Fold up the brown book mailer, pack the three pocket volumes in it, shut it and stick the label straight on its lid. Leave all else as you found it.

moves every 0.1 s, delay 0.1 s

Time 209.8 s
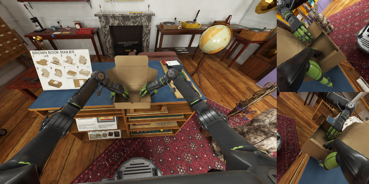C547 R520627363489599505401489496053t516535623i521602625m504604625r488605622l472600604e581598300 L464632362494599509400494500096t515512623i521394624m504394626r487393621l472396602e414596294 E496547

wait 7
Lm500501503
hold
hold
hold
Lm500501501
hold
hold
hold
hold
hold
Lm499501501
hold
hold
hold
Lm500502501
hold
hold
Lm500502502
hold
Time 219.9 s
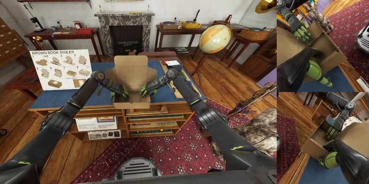C547 R519627363488599505401488496036t516541622i521591628m504593626r488595622l473595607e580598300 L464632362494599509400494500096t515512623i521394624m504395625r487393621l472396602e413596294 E496547

Rt503524489i500491500m500497500r500496500
Rt503525488r500498500 Lm499496501
Rt503526487i500492499m500497499r500502500l499502499
Rt503527486i500492499m500497499r500499500l499502500 Lm499495501
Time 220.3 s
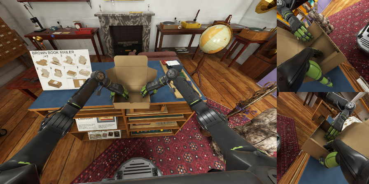C547 R520627363488599505401488497030t516543622i521587628m504590626r487592622l474593608e580598300 L464632362494599509400494500096t515512623i521394624m504396625r487393621l472396602e413595294 E496547

Rt503527486i500491500m500497500r500495500l499501500
Rt503528485i500490499m500496500l499498501 Lm499493500
Rt503528485i500490499m500496500r500495500l500499500
Rt503528484i500490498m500496499r500499500l500498501 Lm500492500
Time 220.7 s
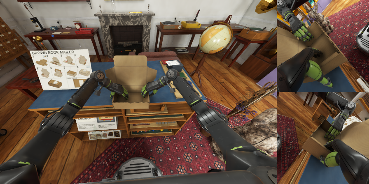C547 R520628363488599504401488497021t516547621i521581627m505585625r487587622l473592608e580598300 L463632362494599509400494500096t515513623i521394624m503396625r487393621l472396602e413595294 E496547

R493498499t504531483i500489498m500495499r500494500l500497501
Rt504533482i500487498m500494499 Lm500491500
R493499499t504534481i500486498r500494500
R494501499t504534480r500502500l500499500 Lt500498501m500490500
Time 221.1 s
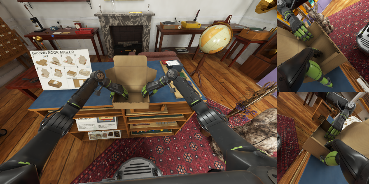C547 R520627363488599505401488497018t516549622i521581626m505582625r488581622l473589609e580598300 L463632362493599509400493500096t515513623i521394624m504396625r487393621l472396602e413595294 E496547

R495502499t504534479
R495504499l500499500 Lm501489500
R495505499t504532479i499484498r500498500l500498500 Lm501489499
R496505499r500496500
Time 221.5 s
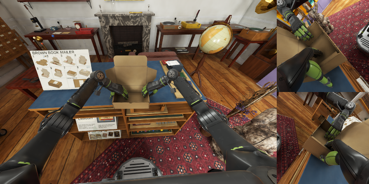C547 R521628363488599505401488496018t516550622i521583626m505583625r487584622l473587609e581599300 L463632362494599509400494500096t515512623i521394624m504395626r487393621l472396602e413595294 E496547

R496506499t504531480m500494499r500497500 Lm501489499
Rr500502500l499499500
Rl499498500 Lm501488499
R496506500l500499500
Rr500497500l500501500 Lt501500500m501487498
R496507499
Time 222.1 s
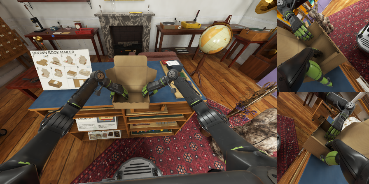C547 R521628363487599505401487496017t516551622i521583626m504583625r487584622l473585609e581599300 L463632362493599509400493500096t515511623i521394624m504395626r487393621l472396602e413595294 E496547

hold
Rt503530481i500483498r500502500l500499500 Lm501487498
hold
Rr500501500 Lt500501500m501486498
Rr500496500l500501500
hold
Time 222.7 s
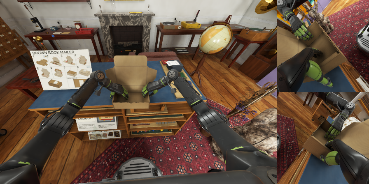C547 R521628363487599505401487496017t516551622i521583626m504583625r487583622l473585609e581599300 L463632362493599509400493499096t515513623i521394624m504395625r487393621l472396602e413595294 E496547

Rr500499500 Lm501486498
R497506500r500503500l500499500 Lt500499500
R498505500 Lm501486498
R499504499t503529482r500498500
R500503499500500500500r500494499l500501500
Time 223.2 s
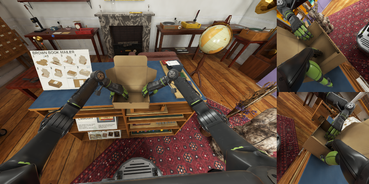C547 R521628363487599505401487496017t516551622i521584626m504584625r487585622l473585609e581599300 L463632362493599509400493499096t515512623i521394624m504393625r487393621l472396602e413595294 E496547

R501502500
R501501500500500501500m500492499r500501500 Lm501489499
R501500500t502529483i500480497m500491499r501495500l500498500 Lm501491499
R502499500500500501500
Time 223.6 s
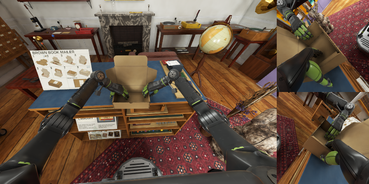C547 R522628363486599505401486496016t516552621i521584626m504584625r487584622l473586609e582599299 L464633362493599509400493500096t515512623i521394624m504389624r487393621l472396602e414596294 E496547

Lm501494500
R501499499 Lm501497500
R501498499500500501500t503530483i499480497m500490498r500494499l500499500 Lm501500501
Lm501503502
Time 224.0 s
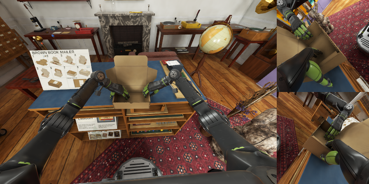C547 R522628362485599505401486496013t516554622i521582626m504582625r488582622l473584609e582599298 L464633362494599509400494500096t515512623i521394624m504384623r487393621l472396602e414596293 E496547

Lm501505502
R499498499500500501500t503530482i500479496m500489498r500495500l500499500 Lm501506503
Rt503528482r500495500 Lm501508503
R498497500i500483496r500495500l500498500 Lm501509503
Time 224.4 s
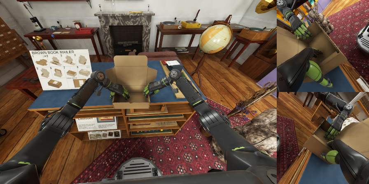C547 R523628362485599504401485496003t515557621i521576625m504576624r488577621l473583609e582599298 L464633362494599509400494500096t515513622i521395624m504386624r487393621l472396602e413596293 E496547

Rl500498500 Lt500499500m501510503
Rt503527483r500495499 Li500499499m501511503
Rl499498500 Lt500498500m501512503
Lt500497501m501513504
Li500498500m501514504
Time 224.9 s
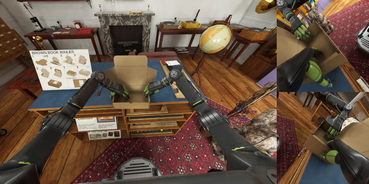C547 R523628362485599504401485496003t515557621i521575625m504576624r487575621l473580609e582599298 L464633362494599509400494500096t515511622i521395624m504387624r487393621l472396602e414596293 E496547

Rl500498500 Lt501497501i500499500m501516504
Lt501496501i500501501m501517504
Ri500483496 Lm501518504
Rl500498500 Lt500498500m501518503
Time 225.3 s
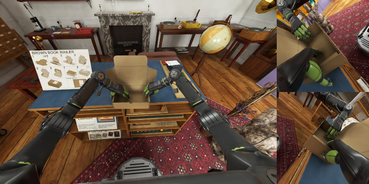C547 R523628362485599504401485496003t515557621i521575625m504575624r487575621l472579609e582599298 L464633362494599509400494500096t516509623i521395624m504388624r487393621l472396602e414596293 E496547

Lm501519503
Lm502520503
Lm502521503
Lm502522503
Lm502522503
Lm502522503
Lm501522503
Lm501522503
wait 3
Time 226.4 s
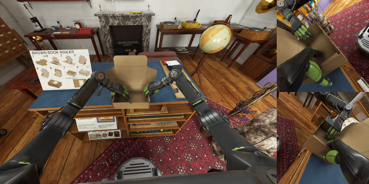C547 R523627362485599504401485496003t515556621i521575625m504575624r487575621l472578609e582599298 L465632362495599509400495500096t516509623i521395624m504395625r487393621l472396602e414596293 E496547

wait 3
Lm501517502
Lm501516502
Lm501515502
Lm501514503
Lm501513503
Rt503527484r501495499l501499500 Lm501512503
hold
Lm501511502
Lm501510502
Lm501509502
hold
Lm501508502
Lm501507502
R499498501502500501500t502521488i499486497m500495499r500496499 L496513498
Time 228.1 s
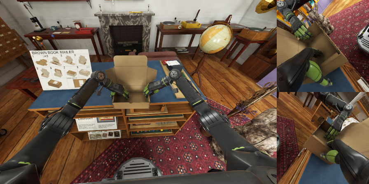C547 R523627362485599504401485496003t516556622i521574625m504575624r488575621l473578609e582599298 L465632362494599509400494500096t516509623i521395624m504397626r487393621l472396602e414596293 E496547

R498499506507500500500t501514493i499491498m500497500r500497499 L496513502m501506502
R498500510511501499500t500510495i500494498m500499500r500498500 L496513507498499506500
R499500512513501499500t500508496i500496499m500501500l499500500 L495512509498498506500m501505502
R499501513514501499500t500507497i500498500r500498500 L495512510m499504502
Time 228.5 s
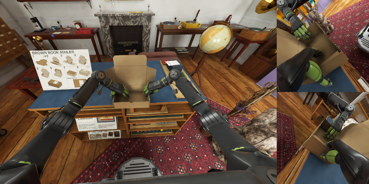C547 R522627366486598515401487494005t515554622i521574625m504575625r488576621l473578609e583599298 L464632364494599508400494500096t516508623i521395624m506397625r487393621l472396602e416594296 E496547

R499502513514501498500t501506498i500499500 L496512511499498505500
R499503513514501498500l501499500 L496511511m498504502
R499504513514501498500t501506498i500500499m500501500 L496511512499497505500m497503502
R500505513514501498500t500505498 L496510512
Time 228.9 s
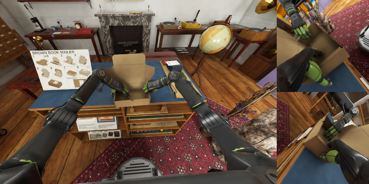C547 R522627373489593535401491493006t516554623i521575625m504576624r488576622l473579609e583601297 L464632369493599508400493499096t516508623i521394624m508396625r487393621l472396602e419591299 E496547

R500505513513501498500r500497499l500499500 L496510512499497505500m497502502
R499505513513501499500t500504498r500497499 L497510512m496503502
R499505513514501499500r500497499 L496510512m496503502
R499505511512501499500t501503499i500500501r500498499 L496510511500497504500t499503500m495503502
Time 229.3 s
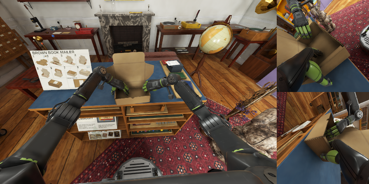C547 R522628379492585553400495492007t515554622i521575624m504577624r488577622l473579609e583603294 L464632374493599507400493497096t516508623i521394624m507395626r487393621l472396602e423587303 E496547

R499507506507501499500 Lt499504500m495503502
R499509502 L497509502m494503502
R499510500t501506497i500499500r500499500 Lm494503501
R500511499l500499500 L498510500499499504500
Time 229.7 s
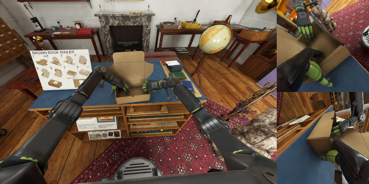C547 R522630382493579560400497492008t515554623i521575625m504577624r488577621l473578609e583604293 L463632376493599507400493496096t515512623i521394624m505393626r487393621l472396602e424586303 E496547

R500514499 L498510500
R500516499 Lt501500500
R500519499t502506498
R500521500
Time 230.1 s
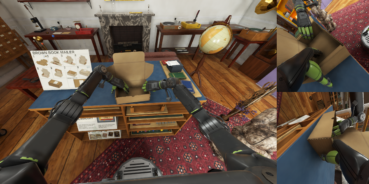C547 R522631382493580560400496493008t514554622i521575625m504577624r488577621l473578609e583605294 L463632377492599507400492496096t515513623i521394624m502394626r487393621l472396602e425586304 E496547

hold
Lm499503501
Lm500503501
R501519500 Lt500499500
Lm500503501
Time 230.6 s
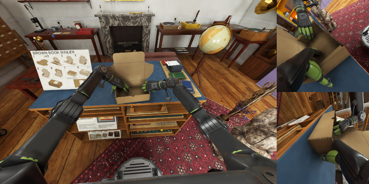C546 R522631382492580559400495493008t513553623i521575625m504577624r488577621l473578609e582605294 L463632377492599508400492496096t516512623i521394624m503394625r487393621l472396602e425586304 E496547

Lm500503501
Lm501503501
hold
hold
Lt500501500
hold
Lm501503501
hold
Lm501504501
Lt500499500
hold
Lt499499500
hold
Lm501504502
Lt500501500
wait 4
Lt501499501m501505502
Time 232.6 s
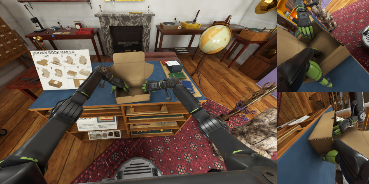C547 R522631382492580559400495493008t513553623i521575625m504577624r488577621l473578609e583605294 L463632377492599508400492495096t515513623i521394624m504393625r487393621l472396602e425586304 E496547

hold
hold
R501512500 L500502498499500502500
R501506500501499499500 L501494497500501501500t500498501m501506501
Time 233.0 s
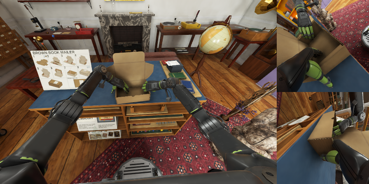C547 R522631382492580559400495493008t513553623i521575625m504577624r488577621l473578609e583605294 L463632377492599508400492495096t515513622i521394624m504392626r487393621l472396602e424586304 E496547

R501499500501500500500 L500480497t500498501
R500493500 L498467496t500498501m500499499
R500493499 L496460494500500501500t501500500m499496499
R500495498501501501500 L496460493t500501500
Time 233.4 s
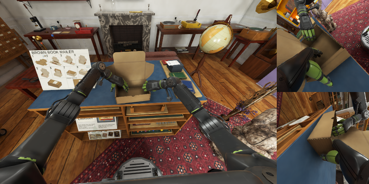C547 R522629381493581559400496493008t515553623i521575625m504577624r488577621l473578609e583604292 L463622374492599508400492496096t515511623i521394624m505397626r487393621l472396602e420584302 E496547

R500499498500505501500 L496461494
R499499498501508500500 L496464493500499500500
R499500498501506500500 L490475486501493497500
L483486477502486494500
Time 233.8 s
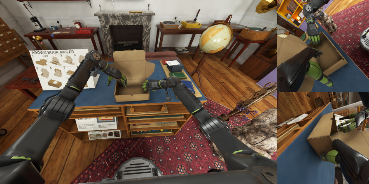C547 R522628381497580560400496500008t515554623i521575625m504577624r488577621l473578609e584605291 L461606372492599508400492494096t515512623i521394624m504394626r487393621l472396602e415581302 E496547

R499500499 L480492471502483493500
L480491471503483493500
L481492471503483493500
R500501499500500501500 L481492472502483493500
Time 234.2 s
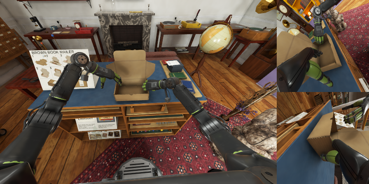C547 R522628381497580560400496501008t515554623i521575625m504577624r488577621l473578609e584605291 L453601361500599512405503470096t515512623i521394624m504394626r487393621l472396602e401590288 E496547

L482492472502483493500
L482492472502483493500e473506466
L482492471502483493500e474504465
L482492471502483493500
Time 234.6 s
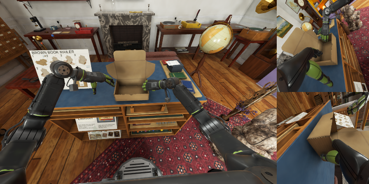C547 R522629381497580560400495501008t515554623i521575625m504577624r488577621l473578609e584605291 L445597350507598517417515447096t515512623i521394624m504394626r487393621l472396602e389594273 E496547

L482493472503483494500
L482492472503483494500
L483492472502483493500
L483492472502483493500
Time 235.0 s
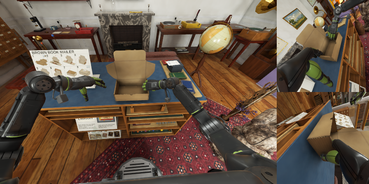C547 R522628381497580560400495501008t515554623i521575625m504577624r488577621l473578609e584605291 L437593338512596524435525428096t515512623i521394624m504394626r487393621l472396602e381595256 E496547

L483492472502483494500e490501462
L485493473502484494500
L491496483502490496500
hold
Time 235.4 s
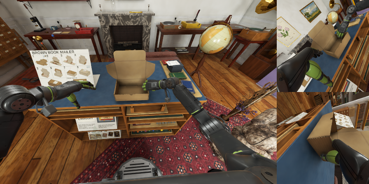C547 R522628381497580560400495501008t515554623i521575625m504577624r488577621l473578609e584605292 L430589328515594530457534416096t515512623i521394624m504394626r487393621l472396602e378597241 E496547

hold
hold
R501500499
hold
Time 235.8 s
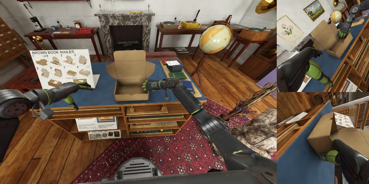C547 R522629381497580560400495501008t515554623i521575625m504577624r488577621l473578609e584605292 L430589327515594531458534416096t515512623i521394624m504394626r487393621l472396602e378597241 E496547

R501499498
R501499497t501506498 L501500498
L501501498
R502500498 L501501498
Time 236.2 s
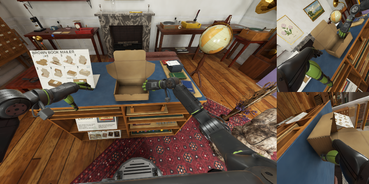C547 R522628381497580560400495501008t515553623i521575625m504577624r488577621l473578609e584605291 L430589327515594531458534416096t515512623i521394624m504394626r487393621l472396602e378597241 E496547

hold
R501500499
R500501499500500500500t501505498r500499500
Rt500502499
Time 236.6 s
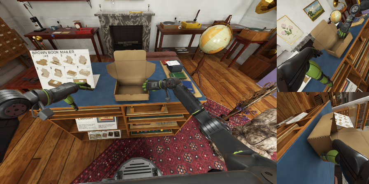C547 R522628380497580560400496501007t515554623i521575625m504577624r488577621l473578609e584605291 L430589327515594531458534416096t515512623i521394624m504394626r487393621l472396602e378597241 E496547

R501500500t500499500i500501500r500501500l500501500
R501499500t500498501i500503500m500503500r500503500l500503500
Rt500496500i500505500m500505500r500505500l500503500
Rt500480501i500513500m500513500r500512500l500511500
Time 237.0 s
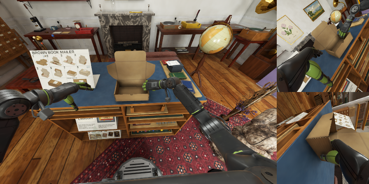C547 R522628381497580560400496501013t515551623i521578625m504580625r488580621l473581609e584605292 L430589327515594531458534416096t515512623i521394624m504394626r487393621l472396602e378597241 E496547

Rt500457502i500523501m500523501r500519500l500516497
Rt500453502i500521500m500521500r500520500l499518494
Rt500456498m500514500l499513494
Ri500505498r500507500
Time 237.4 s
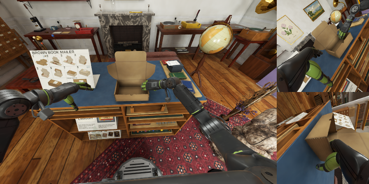C547 R522628381497580560400495501086t515501626i521601626m504604625r488603622l473601604e584605292 L430589327515594531458534416096t515512623i521394624m504394626r487393621l472396602e378597241 E496547

Rr500504500
hold
hold
hold
Rt501499500
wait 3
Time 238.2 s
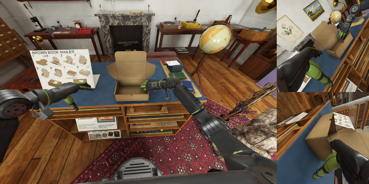C547 R522628381497580560400495501096t516488623i521601626m504606625r488607622l472604602e584605292 L430589327515594531458534416096t515512623i521394624m504394626r487393621l472396602e378597241 E496547

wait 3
R501500499
R501499499
R501488494
R501473488
R502463484
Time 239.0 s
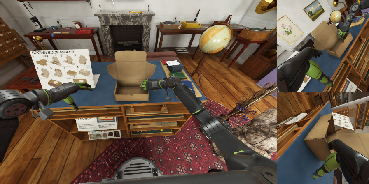C547 R522622378497580560400495501096t516488623i521601626m504606625r488607622l472604602e586604291 L430589327515594531458534416096t515512623i521394624m504394626r487393621l472396602e378597241 E496547

R502461483
R506465485497502502500
R511471486493506504500
R516480489491509506500
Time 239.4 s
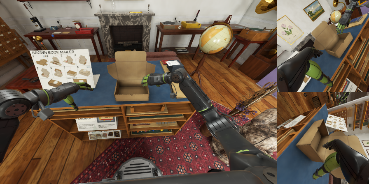C547 R525607372497583556400493506096t516488623i521601626m504606625r488607622l472604602e591600293 L430589327515594531458534416096t515512623i521394624m504394626r487393621l472396602e378597241 E496547

R518488492490511507500
R520494494489512507500
R519495495489512507500
R519496495489512507500
